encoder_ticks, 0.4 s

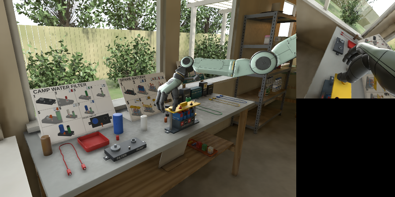R joints -8 47 45 33 -70 -60, 786 214 150, 2 3 -100, 47 88 4, 47, tips 23 19 150, 30 86 150, 8 85 150, -14 48 80. Torso joints 690. Base. Camera 304 1008 481, 59 -76 -28, -79 -61 -1
1961,2586,2561,2424,1250,1369,47,23,19,150,30,86,150,8,85,150,-14,48,80,690,0,0,2048

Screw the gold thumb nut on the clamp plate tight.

1992,2563,2606,2425,1213,1356,39,19,27,149,30,86,150,8,85,150,-14,49,81,690,0,0,2048
